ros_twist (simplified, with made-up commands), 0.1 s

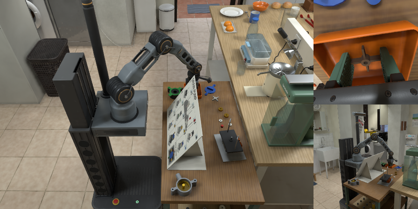R 466 283 899, 1 0 -100, 2 -100 0, 49. Base. Camera 301 -969 1964, -4 72 -69, 100 2 -4

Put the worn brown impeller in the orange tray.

twist: {linear: {x: 0.000, y: 0.000, z: 0.000}, angular: {x: 0.00, y: 0.00, z: 0.00}}
gripper: {position: 0.062}
cmd_vel: {linear: {x: 0.000, y: 0.000}, angular: {z: 0.00}}
